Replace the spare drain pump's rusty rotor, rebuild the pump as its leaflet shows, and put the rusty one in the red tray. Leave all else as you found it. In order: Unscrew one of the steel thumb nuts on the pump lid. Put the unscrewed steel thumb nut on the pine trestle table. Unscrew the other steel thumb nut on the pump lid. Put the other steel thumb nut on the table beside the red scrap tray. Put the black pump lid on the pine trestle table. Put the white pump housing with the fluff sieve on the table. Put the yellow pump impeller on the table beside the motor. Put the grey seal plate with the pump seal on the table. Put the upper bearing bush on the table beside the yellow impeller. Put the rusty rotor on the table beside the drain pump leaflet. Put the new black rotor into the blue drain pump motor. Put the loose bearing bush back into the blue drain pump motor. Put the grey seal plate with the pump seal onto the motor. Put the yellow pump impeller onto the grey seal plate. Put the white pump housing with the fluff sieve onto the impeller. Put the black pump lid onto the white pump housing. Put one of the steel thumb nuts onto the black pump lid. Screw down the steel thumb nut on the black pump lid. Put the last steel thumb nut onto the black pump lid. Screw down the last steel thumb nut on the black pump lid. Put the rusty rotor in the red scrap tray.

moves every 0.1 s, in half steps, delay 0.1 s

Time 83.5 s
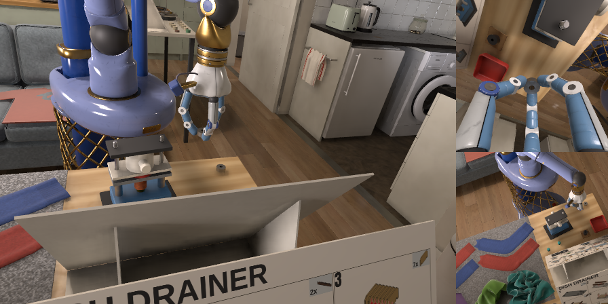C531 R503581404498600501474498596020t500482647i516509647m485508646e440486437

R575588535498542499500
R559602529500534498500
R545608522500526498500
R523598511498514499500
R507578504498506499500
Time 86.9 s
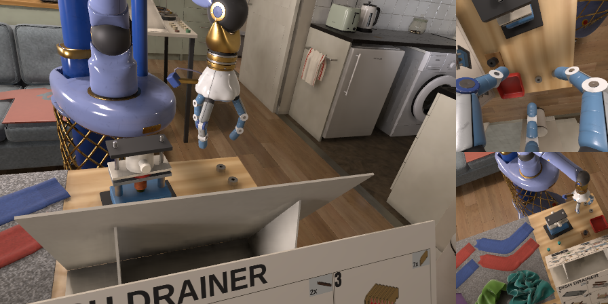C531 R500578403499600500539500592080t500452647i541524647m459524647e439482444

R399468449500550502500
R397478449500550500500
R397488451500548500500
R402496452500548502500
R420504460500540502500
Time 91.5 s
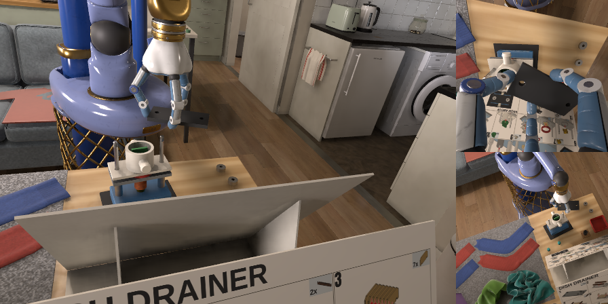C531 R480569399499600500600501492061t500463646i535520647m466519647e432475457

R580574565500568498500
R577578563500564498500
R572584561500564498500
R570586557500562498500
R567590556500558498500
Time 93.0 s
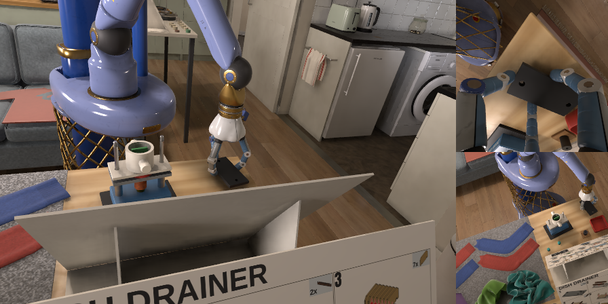C531 R512614425499600501550501414061t500463646i535520647m466520647e464490448

Ri501500500m499500500
Rt500498500i501501500m499501500
Rt500498500i501501500m499501500
Rt500497500i502501500m498502500
Rt500495500i504503500m496502500
Rt500495500i503502500m497502500
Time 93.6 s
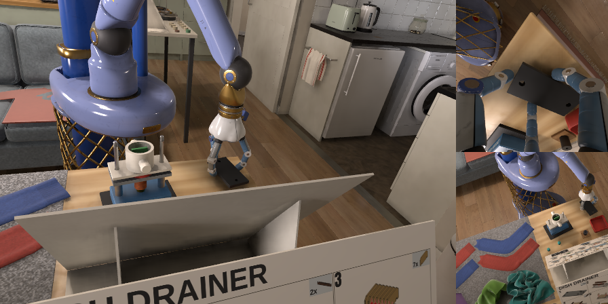C531 R512614425499600501550501414070t500459646i538522647m463522647e464490448

Ri501501500
hold
R500498500
R500496500
R500486500
R500472500
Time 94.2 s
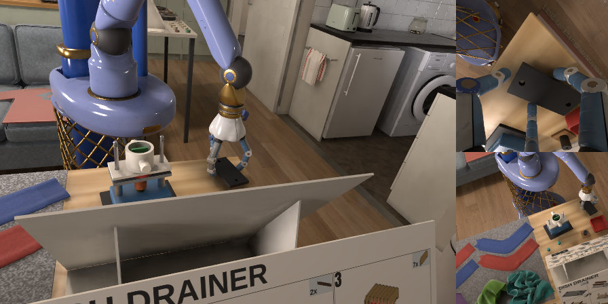C531 R512613425499600501550501414075t500455646i539523647m461523647e464489448

R497446497t500501500i499499500m502499500
R492414492t500505500i494496499m506496499
R479394482t500502500i498499500m502499500
R467390473500502500500t500503500i496498500m504498500
R453398460t500499500i500501500m499501500
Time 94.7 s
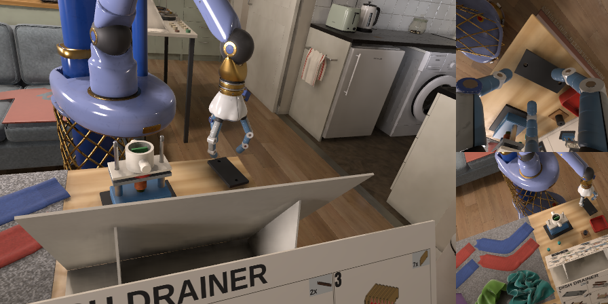C531 R510596423500600500550501414067t500458646i536521646m464520646e455482454

R440410447t500500501
R427424436502502501500t500499500i501500500
R419442431
R412456425500504502500
R409470421
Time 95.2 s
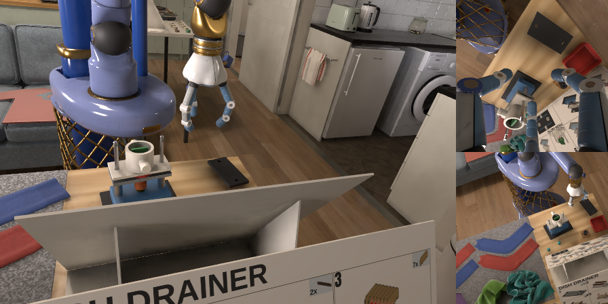C531 R491572407500600501549501413068t500458647i536521646m463521646e439475459

R409482423500504502500
R412496425
R425504436
R450512457498502500500
R474512478
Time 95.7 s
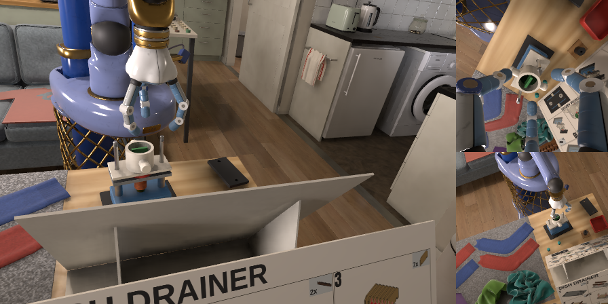C531 R469570388500600502547501412069t500457646i536521646m463521646e435476454

R490506492t500501500
hold
hold
R500510500
R500524500
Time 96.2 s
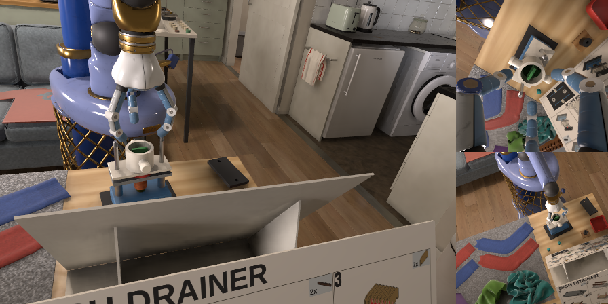C531 R467572386500600501546501411068t500458646i536521646m463521646e435476453

R500538500500498500500e498508482
R500546500
R500538500500500500500
R500526500
R500512500
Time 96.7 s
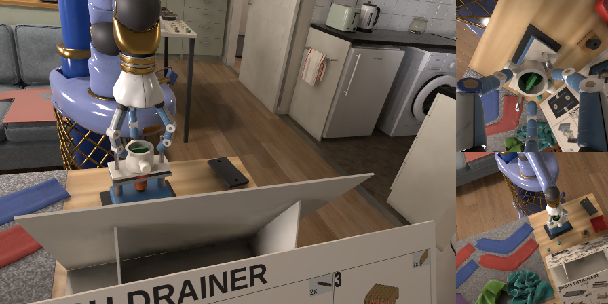C531 R467581386500600501547501412068t500458646i536521646m463521646e435479448

hold
hold
Rt500505500i496498500m504497500
hold
Rt500505500i496498500
R500502500t500505500i496498500m504498500
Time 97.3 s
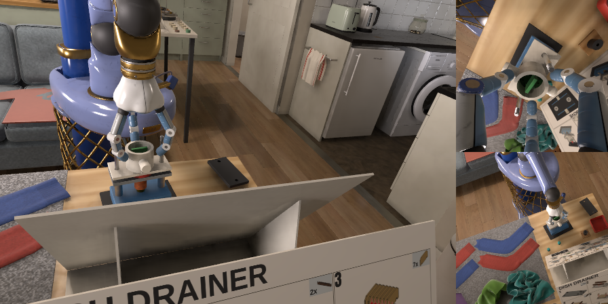C531 R467582386500600501547501412061t500462647i534519647m466519646e435479448

Rt500505500i496498500m504498500
Rt500502500i496498500m504498500
Rt500499500i496498500m504498500
Ri496497500m500501500
Rt500505499i496498499m504498499
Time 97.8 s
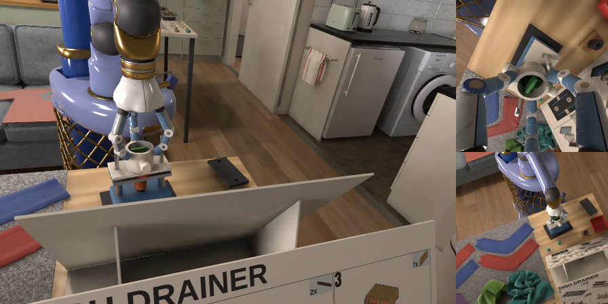C531 R467582386500600501547501412054t500463647i529517647m470517647e435479448

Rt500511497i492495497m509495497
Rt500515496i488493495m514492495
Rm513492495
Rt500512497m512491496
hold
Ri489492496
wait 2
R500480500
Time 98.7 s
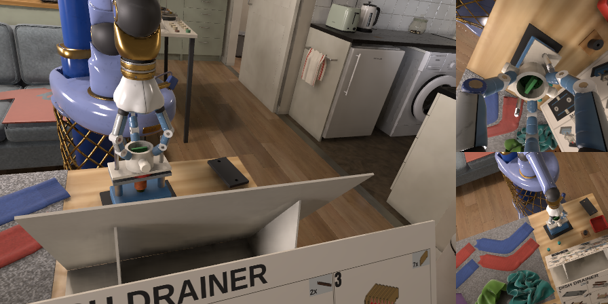C531 R467582386500600501547501412051t500465646i528516646m472517646e435479448

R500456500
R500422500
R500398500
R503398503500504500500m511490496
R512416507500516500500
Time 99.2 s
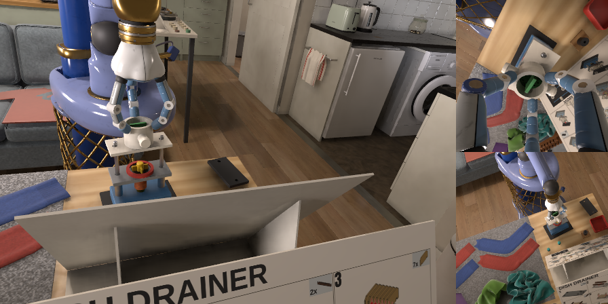C531 R467562386500600500546500411038t500471645i522512644m477513645e433475456

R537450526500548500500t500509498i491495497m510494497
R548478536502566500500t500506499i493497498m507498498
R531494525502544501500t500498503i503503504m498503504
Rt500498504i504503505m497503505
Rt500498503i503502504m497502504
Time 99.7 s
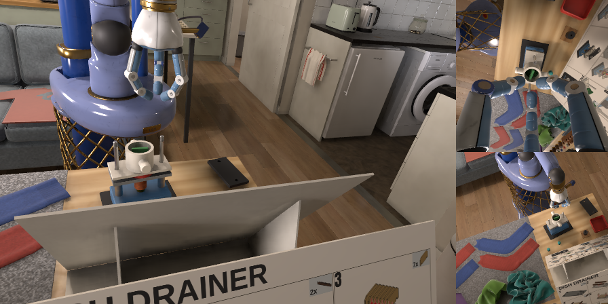C531 R475555392499600501513501401026t500477646i517510645m483510645e435474460

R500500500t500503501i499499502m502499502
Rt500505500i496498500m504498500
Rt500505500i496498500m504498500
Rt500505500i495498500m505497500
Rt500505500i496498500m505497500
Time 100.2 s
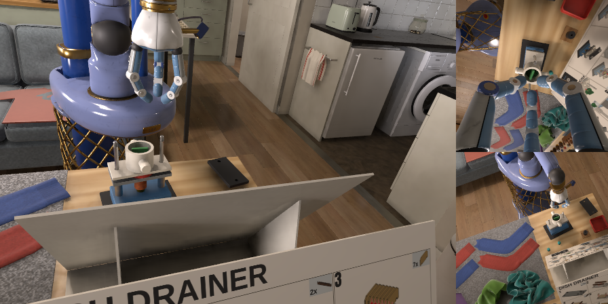C531 R475555392499600501513501401017t500483647i514508647m486508647e435474459

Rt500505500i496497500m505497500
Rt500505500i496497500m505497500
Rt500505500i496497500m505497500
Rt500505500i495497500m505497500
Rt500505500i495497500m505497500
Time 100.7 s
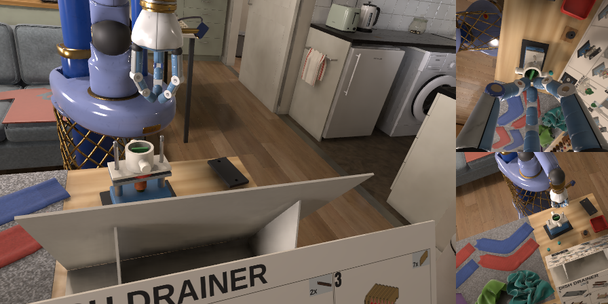C531 R475555392499600501513501401002t500490647i508505647m493504647e435474459

R495506497500496500500t500494500i505503500m493504500
R488518493500486500500t500487500i511507499m488507499
R477538483500470500500t500482499i516509499m484510498
R467560475500456500500t500482500i517510500m482510500
R467564475500456498500t500482500i517510500m482510500
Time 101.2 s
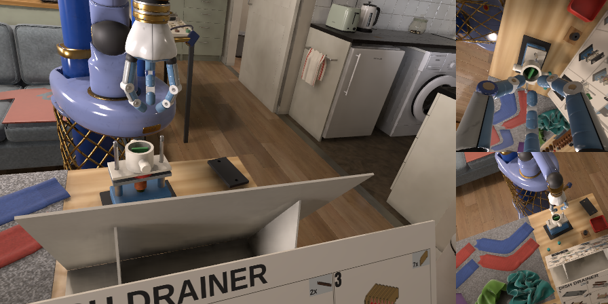C531 R471561389499600501528501404028t500477647i518510646m482511646e435474458

R477552483500470498500t500484500i515509500m484509500
R488532493500486500500
R496512499498494500500
hold
hold
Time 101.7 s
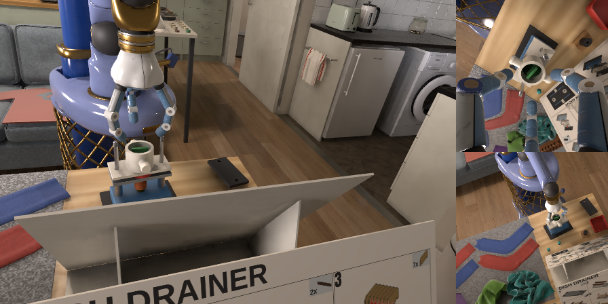C531 R467571386500600501547501412067t500458647i536520646m464521646e434476453

hold
R501510498
R502524500
R500540500
R500546500
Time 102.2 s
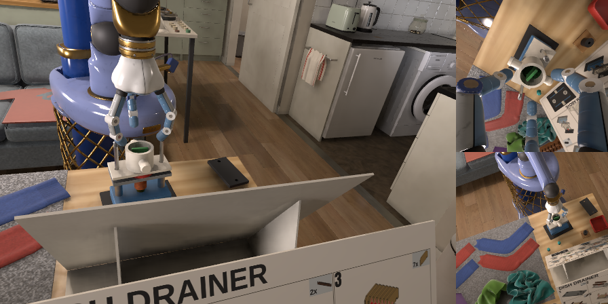C531 R467574386500600501547501412068t500458647i536521646m464521646e434477452

R500538500
R500526500
hold
R500504500
hold
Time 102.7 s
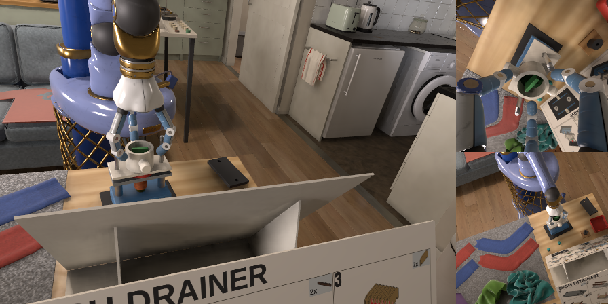C531 R467582386500600501547501411068t500458647i536521646m464521646e435478449

Rt500505500i496498500m504498500
hold
Rt500499500i496498500m504498500
Rt500497500i496497500m504498500
Ri496497500m504498500
Ri496497500m504498500
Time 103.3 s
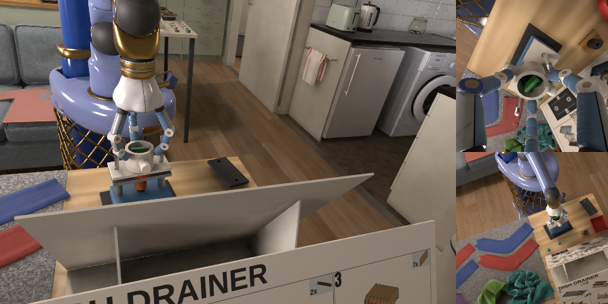C531 R467582386500600501547501411060t500459647i531518647m468519646e435479449

Ri496498500m504498500
Ri500501500m504498500
Ri499500500m500499500
Rt500504500i495497499m504497499
Rt500508499i490494497m509495497
Rt500512497i485491494m514492495
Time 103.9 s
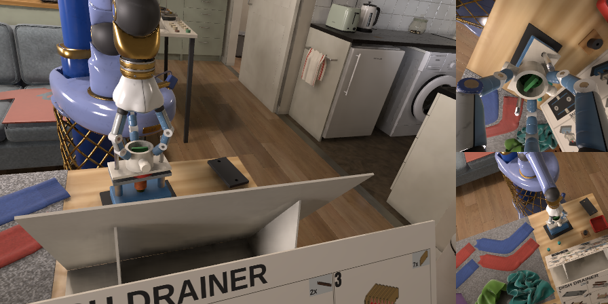C531 R467582386500600501547500411054t500460647i528516647m472516646e435479449

hold
Ri487493495
hold
Rt500508498
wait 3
R498498500
R498496500
R500494500
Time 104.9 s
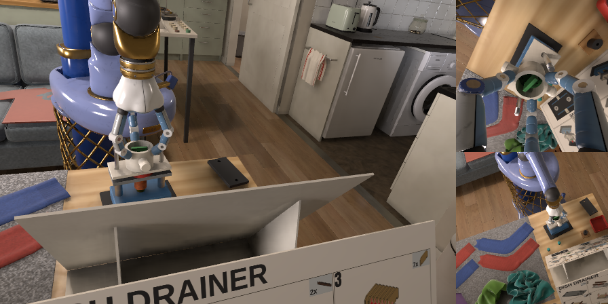C531 R467582386500600501547500412050t500463646i527515646m473515646e435478449

R500492502
R500490502
R500488500
R500488500
R500492500
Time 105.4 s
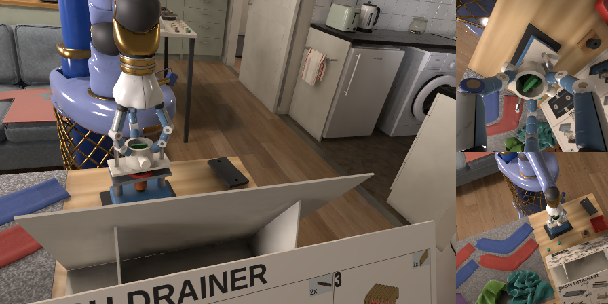C531 R467580386500600500547500412050t500463646i527515646m473515646e435478450

hold
hold
hold
R498480500
R500458500
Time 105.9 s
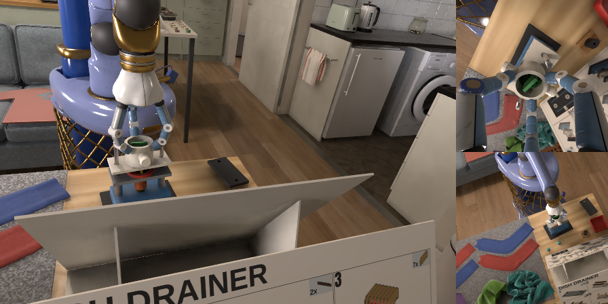C531 R467578386500600501547501412050t500463646i527515646m473515646e435478450

R500424502
R503398503502504500500
R515386511502522500500
R530396522502544500500
R553434539502572500500
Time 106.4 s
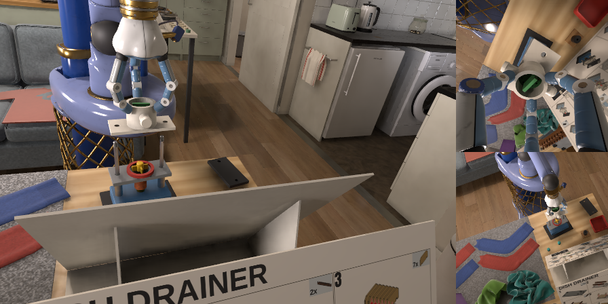C531 R470553388501600501532501405050t500463646i527515646m473515646e433474459

R568480551502596500500
R575528556504606501500
R576562558504606501500
R566586550502594500500
R558600543502582500500
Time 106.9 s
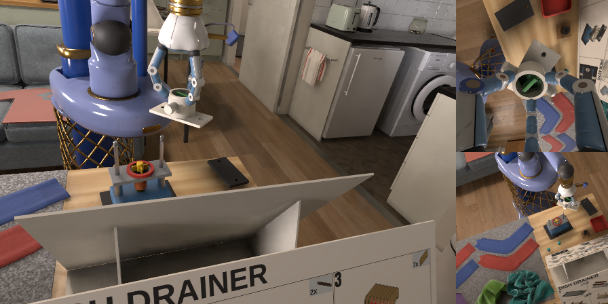C531 R489561403501600503445503416050t500463646i527515646m473515646e440474462

R546610536502568500500
R536618528502554500500
R526622522501538498500
R518620514500526498500
R508606508500514498500e533532459
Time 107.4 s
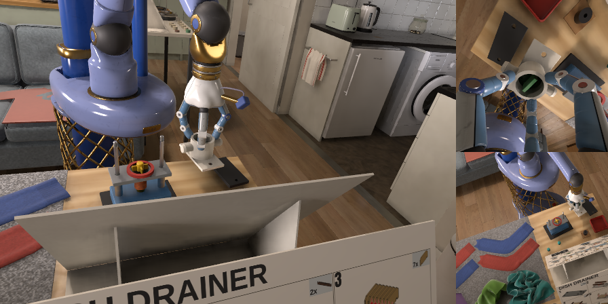C531 R498592410501600504414503449050t500463646i527515646m473515646e451480454

R503584503500506498500
R498556500
R500534500
R500514500
hold
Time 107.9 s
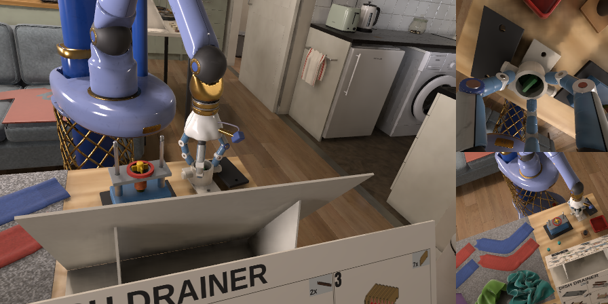C531 R498606410502600504412504452050t500463646i527515646m473515646e456485448

hold
hold
hold
Rt500504499i494496498m507497498
Rt500501500i499500500m501500500
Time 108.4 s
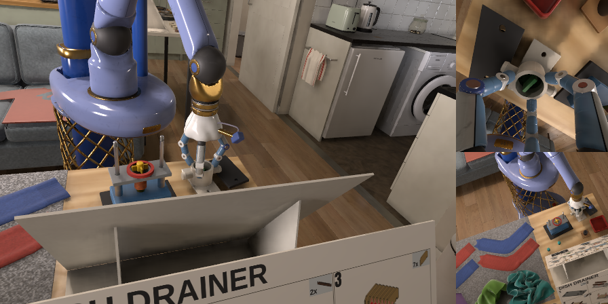C531 R498606410502600504413504452050t500463646i527515646m473515646e456485448

Rt500499500i501501500m499500500
Rt500498500i501501500m498501500
Rt500498500i502501500m498501500
Rt500497500i502501500m498501500
Rt500495500i507504500m493504500
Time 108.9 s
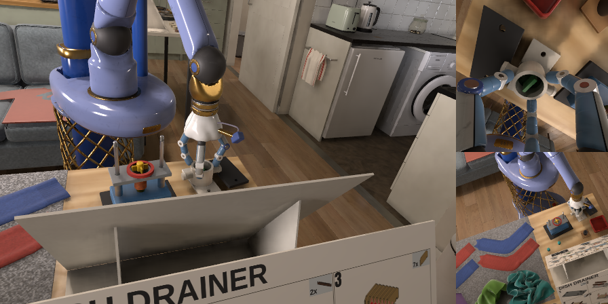C531 R498606410502600504413504452056t500460646i529517646m470517646e456485448

Rt500494500
Rt500496500
Ri503502500
R500498500m499501500
R500496500t500499501
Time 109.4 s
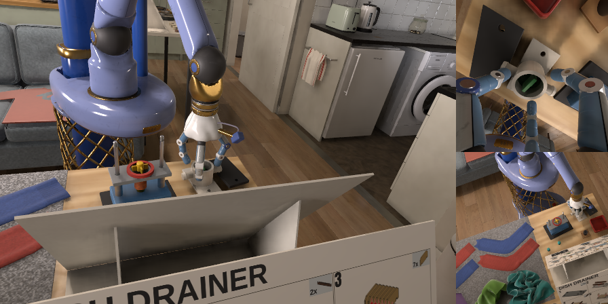C531 R498606410502600504413504452069t500455646i536521646m464520646e456485448

R500488500
R500476500t500501500
R498452499t500506500i495497500m505497500
R493422496500498500500t500511500i491495500m509495500
R483404488500496500500t500512500i490494500m510494500
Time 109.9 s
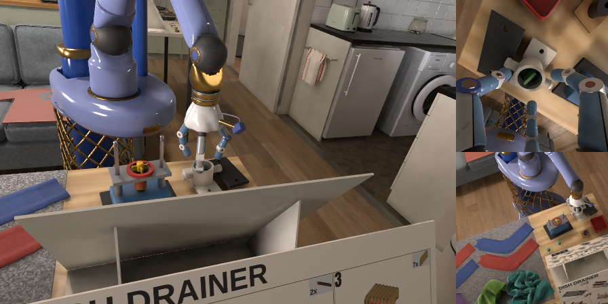C531 R498598410502600504413504451065t500457647i534520646m466520646e454483450

R470400478500494502500t500512500i490494500m510494500
R455404466499492502500t500512500i490494500m510494500
R440414457499488502500t500504500i499500500m501500500
R426430450499484502500t500505498i494497498m506497498
R418444442499484502500t500502500i498499500m502499500
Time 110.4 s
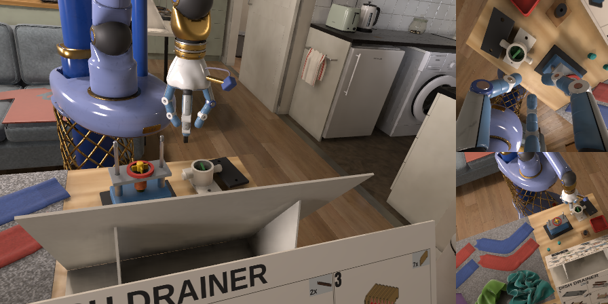C531 R485572400502600502418503443037t500473646i523513646m477513646e441475459

R415466438499484502500t500501500i499499500m501499500
R415488440499482502500t500504499i496497498m505497498
R432508451499486502500t500510496i489494495m511494495
R460520471499492502500t500501501i501501501m499501501
R483520488t500501500i499500500m501499500
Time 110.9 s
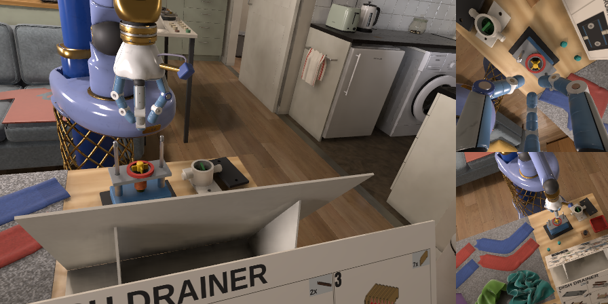C531 R466569387501600501426501433019t500481644i515508643m486508643e436476456

Rt500496502i505502503m495503503
R498502500t500501500i499499500m501499500
Rt500505499i494496498m506496498
Rt500500501i500500501m500500501
R502506500i502502501m497502501
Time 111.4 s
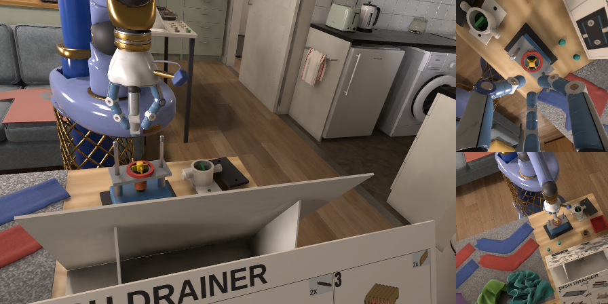C531 R465571387500600501426501433020t500481645i515508644m485508645e436476455

R500516500i504503502m495503502
R500536500
R500558500
R500568500
R500566500
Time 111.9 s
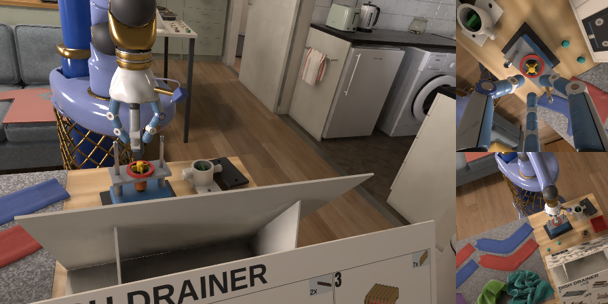C531 R466580386500600501426501433027t500478647i518511646m481511646e438477452

R500552500
R500536502
R499520502500500500500
hold
hold
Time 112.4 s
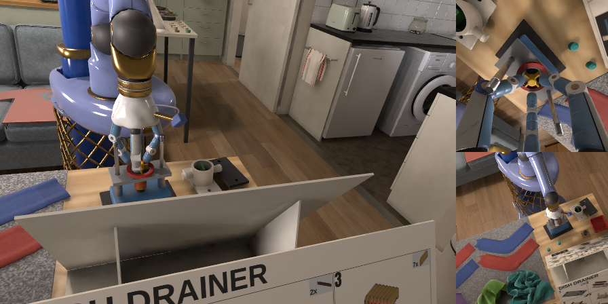C531 R466591387500600501426501433027t500478647i518511646m481511646e440480447

Rt500503500i498499500m502499500
Rt500505500i497498500m504498500
Rt500505500i496498500
Rt500505500i496498500m504498500
Rt500505500i496498500m504498500
Rt500505500i496497500m504498500
